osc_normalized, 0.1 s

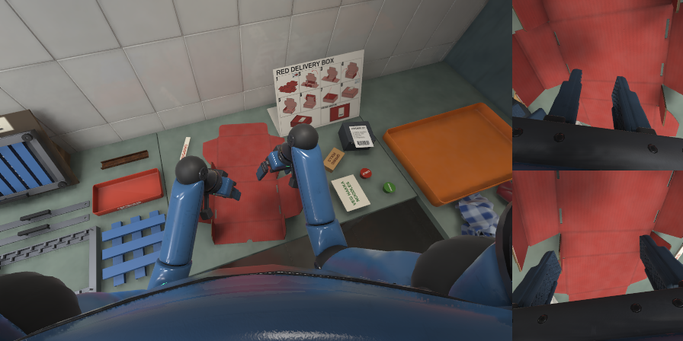R 467 -93 198, 11 26 -96, -27 93 23, 94. L 401 52 191, 11 -34 -94, 37 89 -28, 38. Base. Head -5 61. Camera 94 -5 888, 49 -4 -87, -8 -100 0

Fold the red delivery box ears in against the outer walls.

[0.069, -0.044, -0.015, -0.098, -0.069, 0.239, -1.00, -0.134, -0.115, -0.041, 0.025, -0.082, -0.259, 0.90, 0.000, 0.000, 0.000, 0.000, 0.000]
